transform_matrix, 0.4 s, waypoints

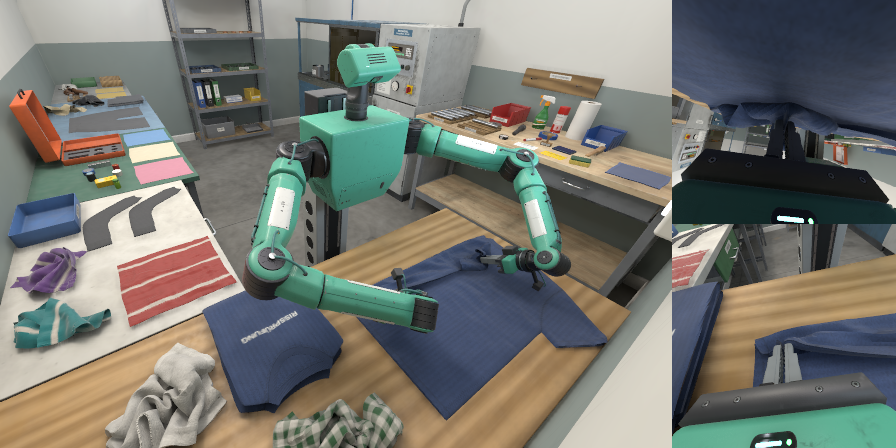R 433 -204 856, -82 0 -57, 0 100 0, 4. L 518 246 861, -82 0 -57, 0 -100 0, 5. Base. Camera 863 -646 1555, -66 48 -58, 57 82 3
right matrix: -0.571 -0.003 -0.821 0.433 0.002 1.000 -0.005 -0.204 0.821 -0.004 -0.571 0.856; gripper: 0.004
left matrix: 0.572 0.004 -0.820 0.518 0.002 -1.000 -0.003 0.246 -0.820 0.000 -0.572 0.861; gripper: 0.005
base: 0.000 0.000 0.000

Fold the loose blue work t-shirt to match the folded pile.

right matrix: -0.571 -0.003 -0.821 0.435 0.002 1.000 -0.005 -0.204 0.821 -0.005 -0.571 0.855; gripper: 0.002
left matrix: 0.573 0.003 -0.820 0.542 0.002 -1.000 -0.003 0.246 -0.820 0.000 -0.573 0.860; gripper: 0.002
